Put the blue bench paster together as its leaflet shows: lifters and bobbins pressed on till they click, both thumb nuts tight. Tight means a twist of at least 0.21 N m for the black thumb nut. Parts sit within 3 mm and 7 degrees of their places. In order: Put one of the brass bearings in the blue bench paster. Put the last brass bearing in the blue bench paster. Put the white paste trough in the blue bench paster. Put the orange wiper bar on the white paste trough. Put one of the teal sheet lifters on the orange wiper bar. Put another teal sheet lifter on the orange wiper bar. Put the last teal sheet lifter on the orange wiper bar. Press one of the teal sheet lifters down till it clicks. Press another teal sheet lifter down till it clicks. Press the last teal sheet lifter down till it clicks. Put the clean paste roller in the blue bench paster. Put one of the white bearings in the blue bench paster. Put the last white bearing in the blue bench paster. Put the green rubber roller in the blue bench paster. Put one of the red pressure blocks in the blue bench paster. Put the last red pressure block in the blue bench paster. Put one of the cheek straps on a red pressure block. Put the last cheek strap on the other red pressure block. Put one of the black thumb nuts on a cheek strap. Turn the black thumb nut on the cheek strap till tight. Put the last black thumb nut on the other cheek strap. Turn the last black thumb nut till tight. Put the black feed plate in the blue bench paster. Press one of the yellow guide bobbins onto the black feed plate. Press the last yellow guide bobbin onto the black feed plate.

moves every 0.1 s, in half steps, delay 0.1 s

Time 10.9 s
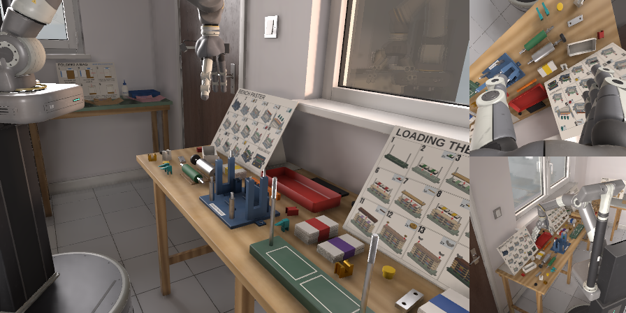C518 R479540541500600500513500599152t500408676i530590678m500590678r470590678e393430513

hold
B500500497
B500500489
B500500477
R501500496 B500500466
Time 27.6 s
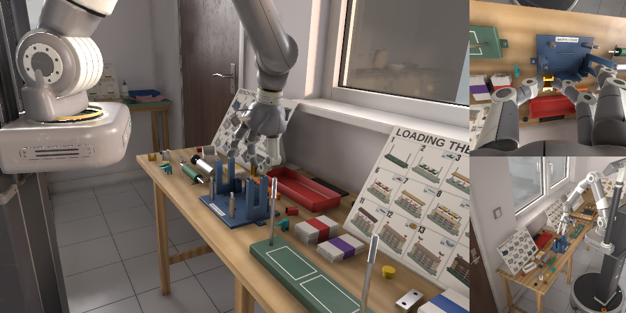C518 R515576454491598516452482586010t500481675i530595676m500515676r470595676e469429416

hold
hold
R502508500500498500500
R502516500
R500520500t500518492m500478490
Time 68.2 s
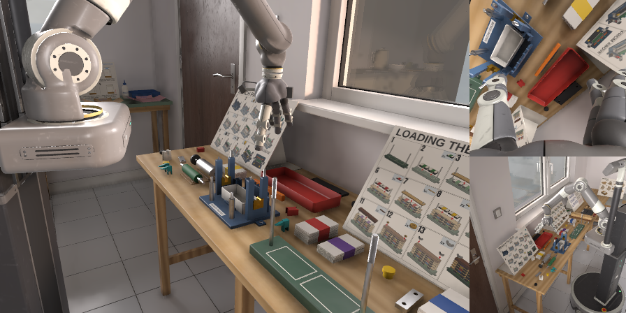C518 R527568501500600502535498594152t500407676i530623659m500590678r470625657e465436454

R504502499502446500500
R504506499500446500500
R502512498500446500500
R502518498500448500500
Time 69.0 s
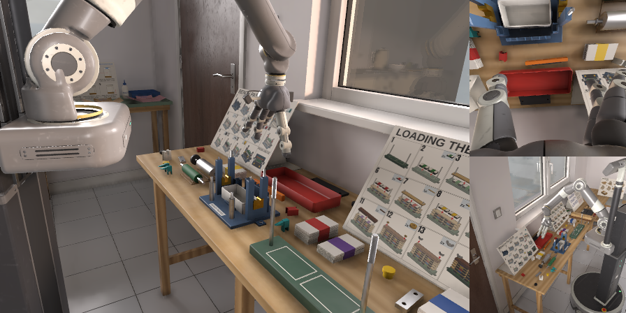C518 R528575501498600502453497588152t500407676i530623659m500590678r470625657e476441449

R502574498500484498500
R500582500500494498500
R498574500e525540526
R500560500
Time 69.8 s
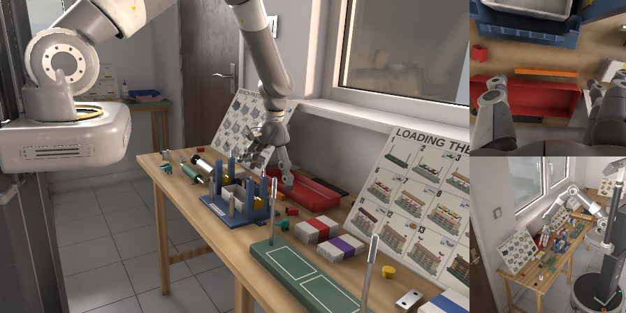C518 R528600501498600502444497583152t500407676i530623659m500590678r470625657e485454455

hold
hold
hold
R500514500
R500528500
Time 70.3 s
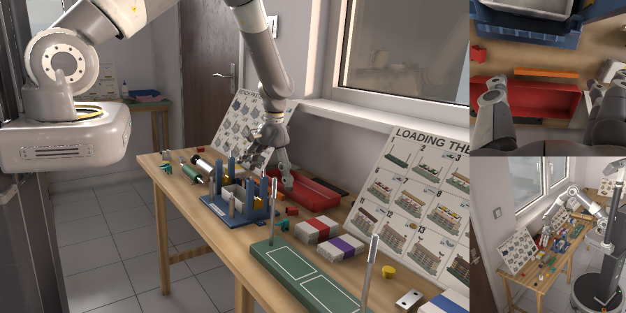C518 R528600501498600502444497582152t500407676i530623659m500590678r470625657e485454456

R500536498
R500536498
R500530500
R500520500t500504500i500502498m500495500
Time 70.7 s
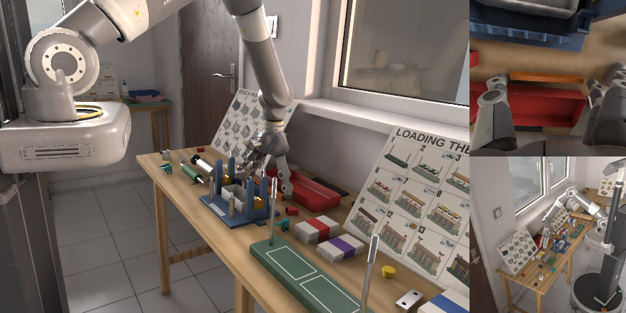C518 R528608500498600502444497583152t500407676i530623659m500590678r470625657e488459457

R500510500t500505500
Rm500495500
Rt500502502i500502498m500494503r500499501
Rt500510505i500499501m500481506r500494505
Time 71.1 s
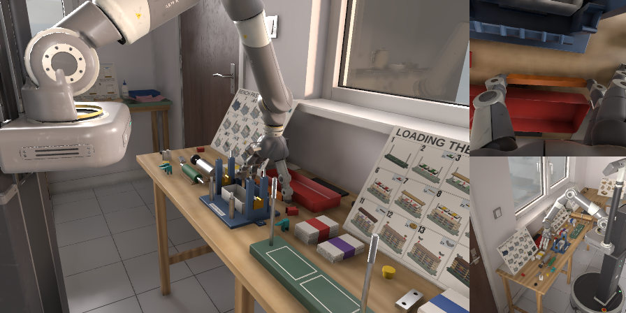C518 R528611501498600502444497582152t500410676i530622659m500587677r470625657e489461458

Rt500519507i500495504m500468507r500493506
R500500498t500522506i500492506m500466506r500492506
R500492498i500491507r500492506
R500484500i500492506r500492506
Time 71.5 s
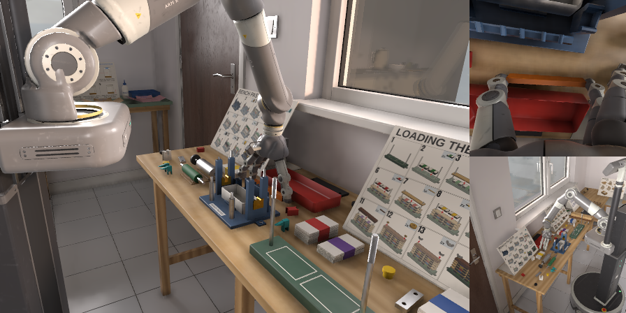C518 R528610501498600502444497582151t500411677i530617663m500585679r470618662e489461458

R500474500t500520506i500492505m500466506r500492505
R500470500i500494504r500492505
R500474500i500495503r500492505
R500482500i500494503r500492505
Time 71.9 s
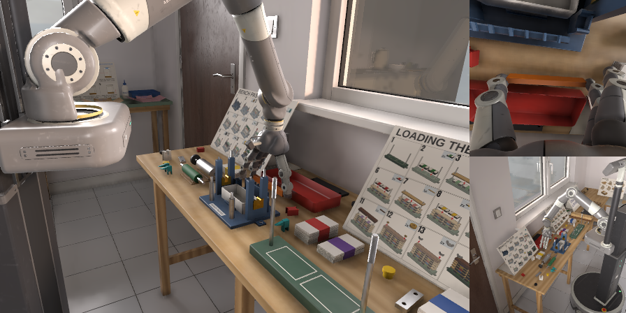C518 R528605500498600502444497583151t500411677i530607670m500585679r470608669e487457457

Ri500495503r500492505
Ri500496502r500492504
R498500500i500496502
hold
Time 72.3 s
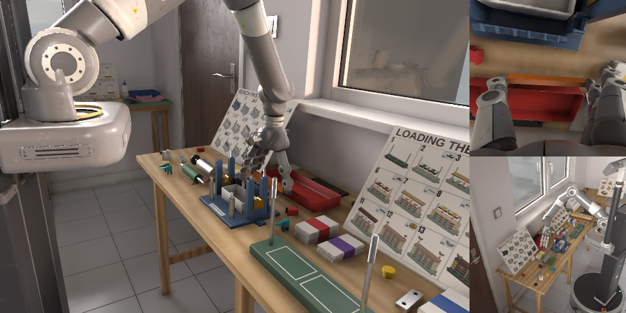C518 R528603500498600502444497582150t500411677i530602673m500585679r470599674e486456456

Ri500497501r500497501
Ri500497501
R500490500
R500472500i500497501
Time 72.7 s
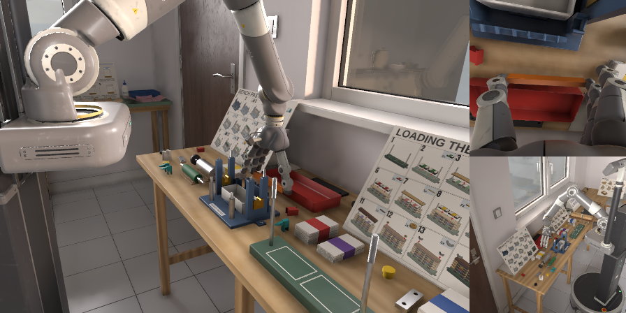C518 R528603500498600502444497583150t500411677i530597675m500585679r470595676e486456456

R500448500
R500426502
R492422508500508500500
R483436521500522500500
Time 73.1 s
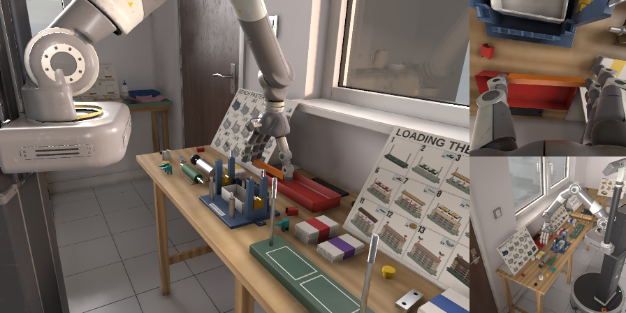C518 R528588501499600503446497584150t500411677i530595676m500585679r470594676e480447452

R476454534500530502500
R473472539500534502500
R473482537500536500500
R473488539500534500500
